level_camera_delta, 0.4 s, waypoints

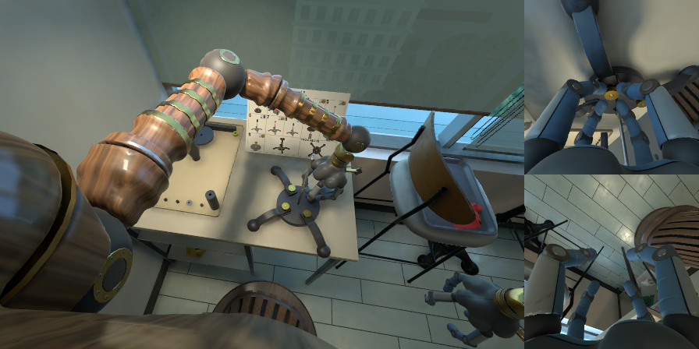R 555 767 30, 0 100 0, -95 0 31, 80, tips 0 -50 179, 50 0 179, 0 50 179, -50 0 179. L 197 766 414, -28 95 -12, 78 15 -61, 31, tips 0 25 179, 26 0 179, 0 -25 179, -25 0 178. Base. Camera 1701, 0 84 55, 100 0 0

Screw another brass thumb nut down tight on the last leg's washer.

R500500500500500500499t500500500i500500500m500500500r500500500 L499504500506478502501t500499500i500500500m500500500r500500500 B500500500
